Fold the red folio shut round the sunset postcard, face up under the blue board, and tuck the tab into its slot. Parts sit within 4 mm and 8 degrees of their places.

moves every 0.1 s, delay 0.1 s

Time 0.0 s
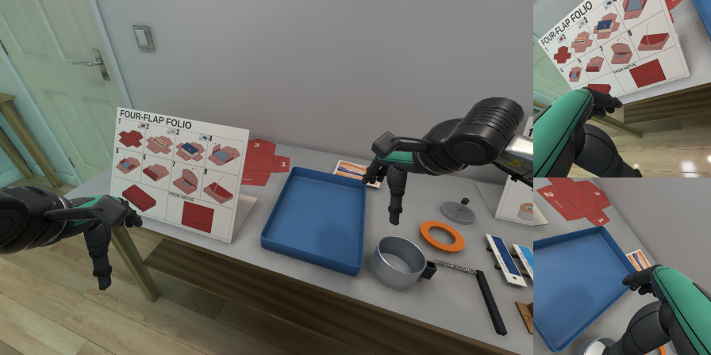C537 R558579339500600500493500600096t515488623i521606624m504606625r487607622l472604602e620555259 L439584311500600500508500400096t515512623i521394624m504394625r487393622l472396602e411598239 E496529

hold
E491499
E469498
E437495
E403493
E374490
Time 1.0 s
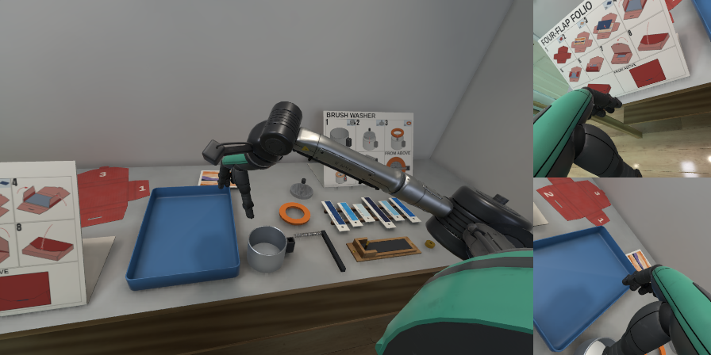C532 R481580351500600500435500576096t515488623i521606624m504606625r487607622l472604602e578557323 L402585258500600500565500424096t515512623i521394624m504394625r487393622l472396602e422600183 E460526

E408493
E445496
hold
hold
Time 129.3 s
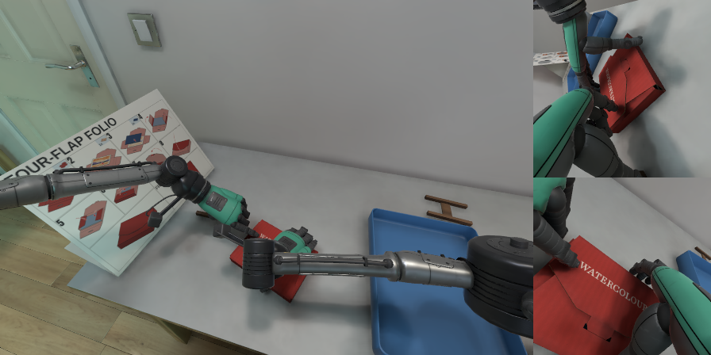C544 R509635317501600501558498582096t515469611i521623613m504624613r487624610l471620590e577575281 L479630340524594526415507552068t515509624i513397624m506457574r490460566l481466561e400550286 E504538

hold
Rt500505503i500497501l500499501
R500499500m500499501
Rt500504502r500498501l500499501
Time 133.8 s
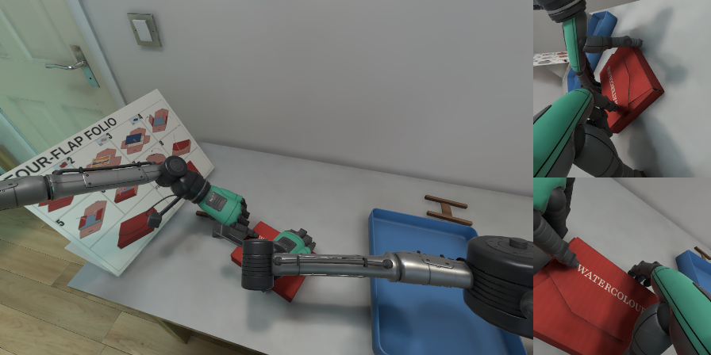C544 R509635317501600501558498582096t515474615i521620615m504620617r487621613l472616593e577575281 L479630340524594526415507552068t515509624i513397624m506457574r490460566l481466561e400550286 E504538

R500500500
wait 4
L500499499
hold
hold
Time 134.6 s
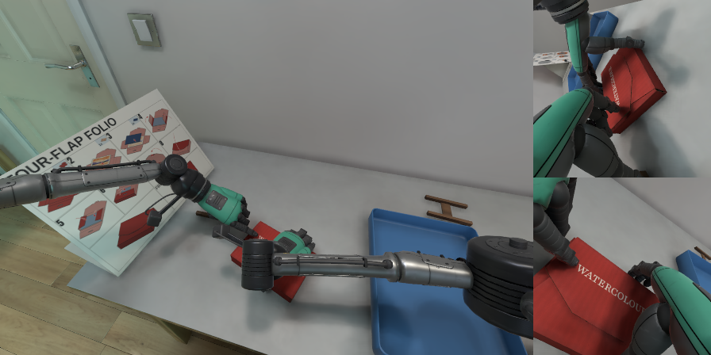C544 R509635317501600501558498582096t515474615i521619616m504621617r487621613l472615594e577575281 L480629340524594526415507552067t515509624i514399625m506457574r490460566l481466561e400549286 E504538

hold
L508500510
R501500501 L515501519500499500500
L515505517
L507508509
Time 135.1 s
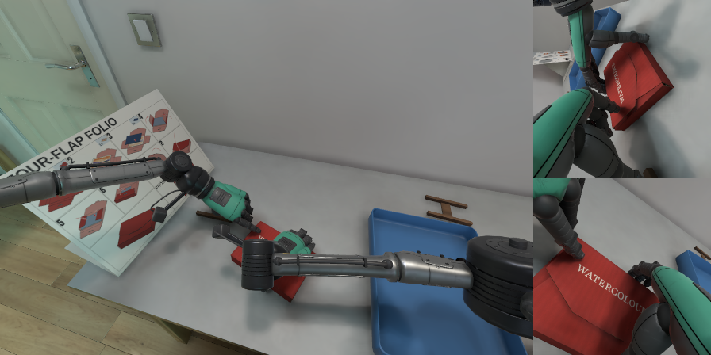C544 R509635317501600501558498582096t515474615i521619616m504621617r487621613l472615594e577575281 L482629344524594526415507551067t515509624i514399625m506457574r490460566l481466561e404551289 E504538

L502506504
L501504502
L502503503
L503503503
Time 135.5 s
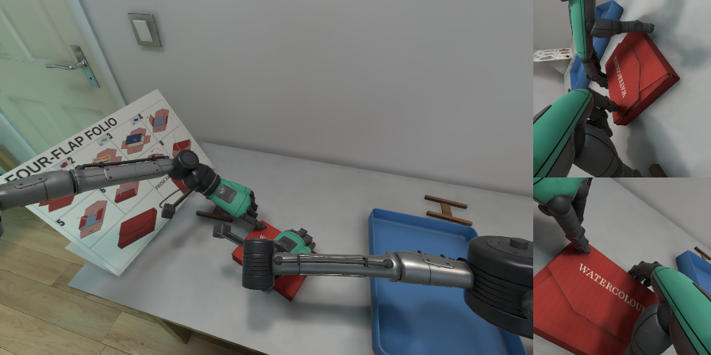C544 R509635317501600501558498582096t515474615i521620616m504621617r487621613l472615594e577575281 L485630347524594526414508551068t515509624i514397624m506457574r490460566l481466561e407553290 E504538

L502503503
hold
hold
L500503500
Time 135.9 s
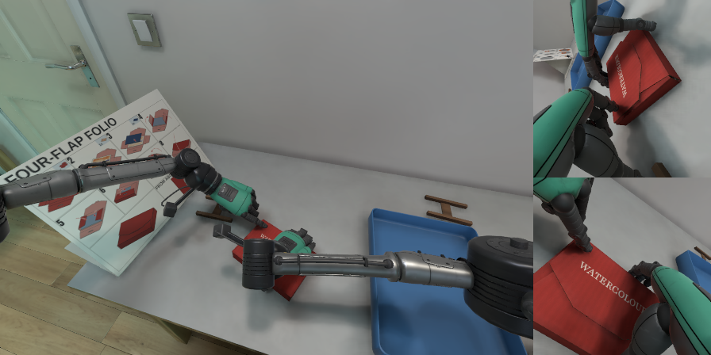C544 R509635317501600501558498582096t515474615i521620615m504621617r487621613l472615594e577575281 L485630348525594526415508551068t515509624i514397624m506457574r490460566l481466561e408553291 E504538

R499498501
R497487507502500501500
R494477516504501502500
R490481528506502503500
R487493535508503504500e487495509
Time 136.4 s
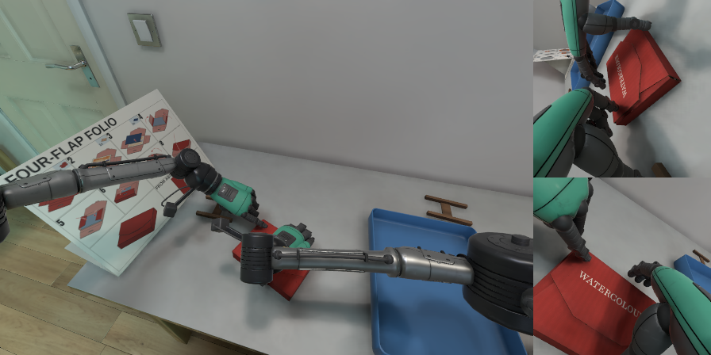C544 R508630320500600504558497581096t515474615i521620616m504621617r487621613l472615594e577574282 L485630348525593526415508551068t515509624i514397624m506457574r490460566l481466561e408553291 E504538

R490506527506502503500 Le500496502
R495512513
R499510502501500501500
R499504498
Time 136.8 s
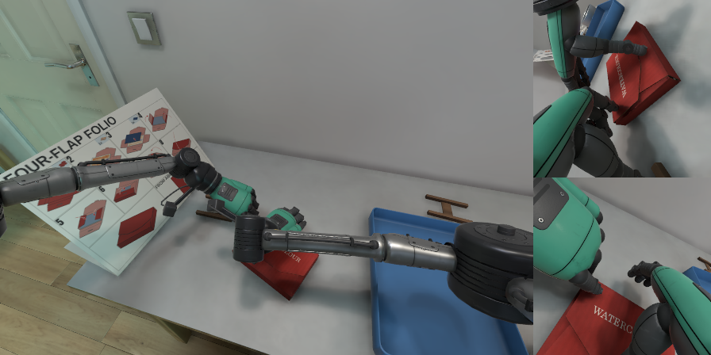C544 R504630330496599511560493579096t515474615i521620616m504621617r487621613l472615594e572572284 L485630347525593526415508551068t515509624i514397624m506457574r490460566l481466561e408551291 E504538

R498502496 L501503501
R497502496
Rt500499500
hold
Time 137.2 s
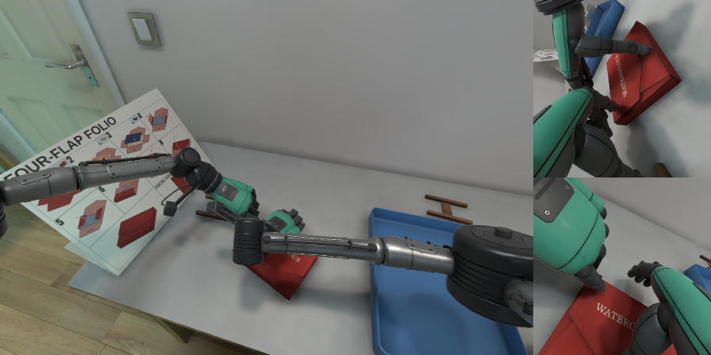C544 R503631329495599512561494579096t515475615i521620616m504621617r487621613l472615594e572573284 L485630348525593526415508551068t515509624i515397624m506457574r490460566l481466561e408552291 E504538

R500502498t501498499
hold
Rt500498499
R500503499t500498499 L501503502
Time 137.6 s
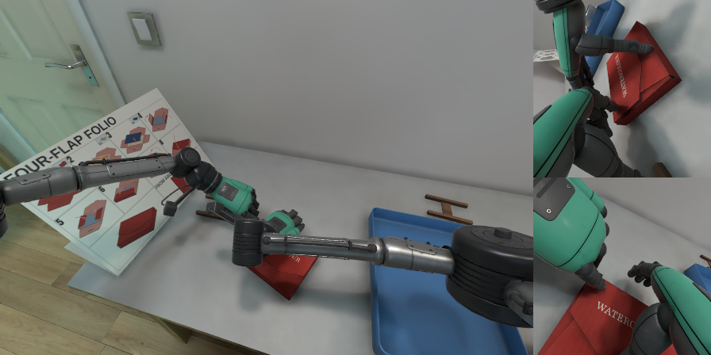C544 R503631329495599511560494579096t516474615i521620616m504621617r487621613l472615594e572573284 L485630348525593526415508551068t515509624i514397624m506457574r490460566l481466561e408552291 E504538

L502503503
R500503499 L503503504
L503503504
R500503499
